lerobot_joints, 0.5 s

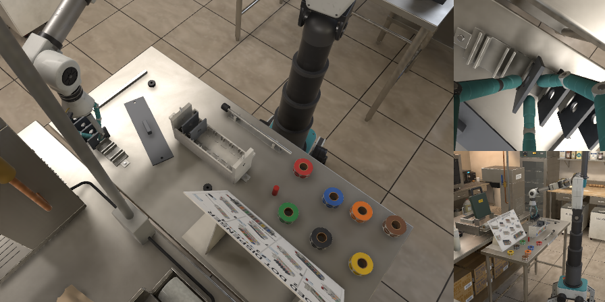R joints 59 58 -74 59 -99 72 -78, 563 -479 58, 0 0 -100, -19 -98 0, 22, tips 0 -18 199, 15 9 199, -15 8 199. Torso joints 537. Base. Camera 871 145 998, -43 -23 -88, -49 87 1
{"j1.pos": 59.0, "j2.pos": 57.8, "j3.pos": -74.1, "j4.pos": 59.4, "j5.pos": -99.1, "j6.pos": 72.4, "j7.pos": -78.0, "grip.pos": 12, "thumb_x.pos": 0.0, "thumb_y.pos": -17.5, "thumb_z.pos": 199.2, "index_x.pos": 14.8, "index_y.pos": 8.7, "index_z.pos": 199.3, "middle_x.pos": -14.8, "middle_y.pos": 8.4, "middle_z.pos": 199.3, "t1.pos": 536.8, "forward.pos": 0.0, "left.pos": 0.0, "turn_left.pos": 0.0}

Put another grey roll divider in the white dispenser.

{"j1.pos": 59.0, "j2.pos": 57.8, "j3.pos": -74.1, "j4.pos": 59.4, "j5.pos": -99.1, "j6.pos": 72.4, "j7.pos": -78.0, "grip.pos": 4, "thumb_x.pos": 0.0, "thumb_y.pos": -9.9, "thumb_z.pos": 199.2, "index_x.pos": 7.6, "index_y.pos": 4.9, "index_z.pos": 199.3, "middle_x.pos": -7.6, "middle_y.pos": 4.7, "middle_z.pos": 199.3, "t1.pos": 536.8, "forward.pos": 0.0, "left.pos": 0.2, "turn_left.pos": 0.0}
